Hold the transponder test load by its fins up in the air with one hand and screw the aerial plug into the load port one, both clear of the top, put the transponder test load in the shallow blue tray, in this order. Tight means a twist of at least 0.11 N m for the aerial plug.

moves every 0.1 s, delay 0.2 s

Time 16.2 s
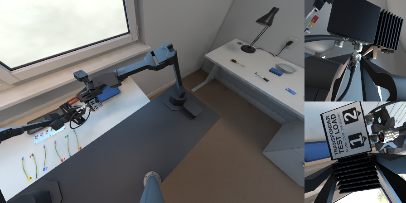C557 R407631339437577512455477414060 L406630320585449510452430552019

R505491502501501498500 L506503504503498506500
L504500503503499504500
hold
hold
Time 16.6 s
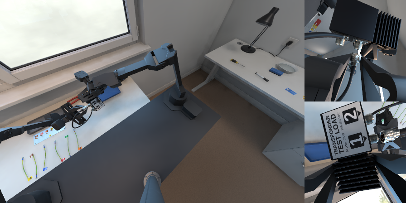C557 R409633340442580515453481414060 L408632321588453511455427551019

L501495502502500501500
hold
L501494502
R496486497 L500492501503500499500
R495485496499500504500 L499491501
R495485496498500505500 L499490501
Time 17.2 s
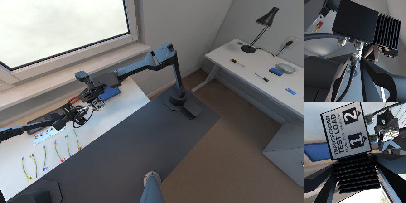C557 R410633340443580515452482414060 L408633321588455511456426551019

R494484495 L499490502503499498500
hold
hold
hold
hold
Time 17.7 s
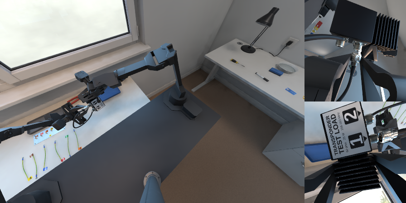C557 R409633340442580515452481414060 L408632321588454512455427551019

R494482497499499506500 L499491501
R492480496498499507500 L499490501501500498500
R492479496 L498489502
R492479496498499507500 L498489502501500497500
R492479496498499507500 L498489502
R492478496498499508500
